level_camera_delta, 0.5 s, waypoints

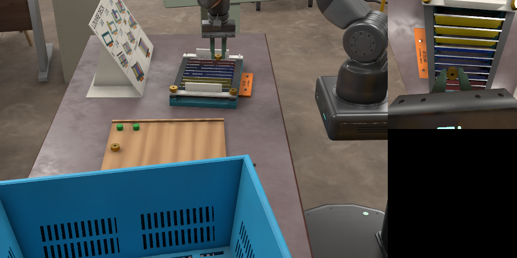R 64 840 1835, 0 100 -1, -100 0 -1, 24. Base. Camera 951, -1 53 85, 100 2 0

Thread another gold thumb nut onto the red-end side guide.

R561503598501449500476 B500500500
